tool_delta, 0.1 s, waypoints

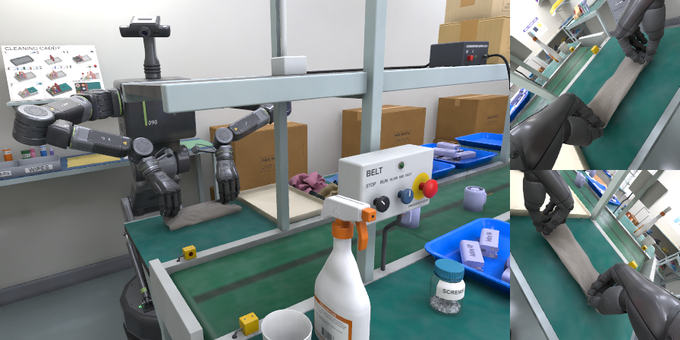R -291 427 1068, -1 100 1, 81 1 -58, 0, tips 15 41 125, 21 55 125, 4 52 126, -13 47 122, -28 49 109. L -129 428 1166, 0 100 -1, -14 1 99, 0, tips 15 -38 125, 23 -50 126, 4 -49 124, -12 -47 122, -28 -49 109. Base. Camera 461, -1 27 96, 100 5 0

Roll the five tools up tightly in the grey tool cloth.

R501495504500500500500t500502500i500498499m500499499r500500500l500501500 L502504503499500500500t502478491i498512496m500503498r500500500l500500500 B500500500
